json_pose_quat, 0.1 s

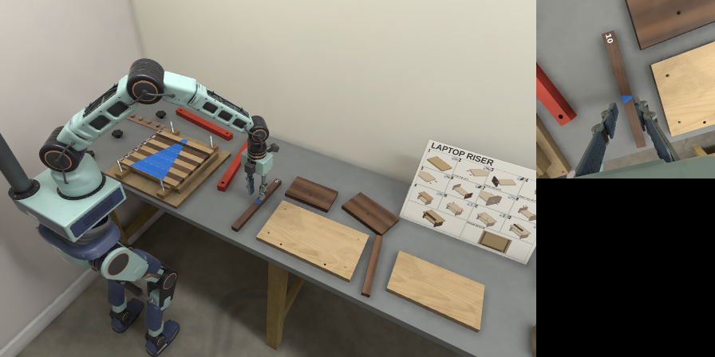R 376 -464 73, -1 1 -100, -8 -100 -1, 36. Base. Camera -403 -927 991, 64 34 -68, 48 -87 2
{"arm": {"position": [0.376, -0.464, 0.073], "rotation": [0.005, -0.999, 0.042, 0.004], "gripper": 0.036}, "base": [0.000, 0.000, 0.000]}

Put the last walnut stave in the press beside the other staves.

{"arm": {"position": [0.376, -0.467, 0.069], "rotation": [0.000, -0.999, 0.037, 0.006]}}
